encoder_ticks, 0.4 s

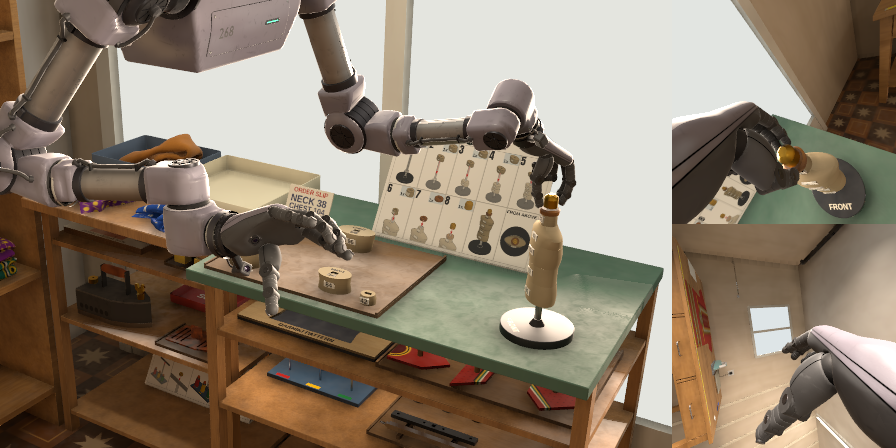R joints -40 14 138 97 17 -132, 381 -298 401, 79 -52 -32, 58 49 65, 96, tips 15 -12 123, 26 105 124, 5 106 125, -16 106 122, -40 102 103. L joints 3 18 101 -14 -85 59, 458 450 289, 1 -1 -100, -53 -85 0, 32, tips 15 -23 124, 23 -70 125, 5 -71 126, -11 -40 66, -27 -38 59. Torso joints 711. Base. Camera 937 -1163 896, -47 80 -38, 86 52 2
1592,2208,3620,3148,2244,543,96,15,-12,123,26,105,124,5,106,125,-16,106,122,-40,102,103,2081,2248,3201,1893,1084,2724,32,15,-23,124,23,-70,125,5,-71,126,-11,-40,66,-27,-38,59,711,0,0,2048

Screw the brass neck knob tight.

1592,2210,3620,3148,2244,545,96,15,-12,123,26,105,124,5,106,125,-16,106,122,-40,102,103,2217,2166,3033,1729,873,3055,30,15,-25,124,23,-68,125,5,-68,126,-11,-40,65,-27,-38,59,711,0,0,2048
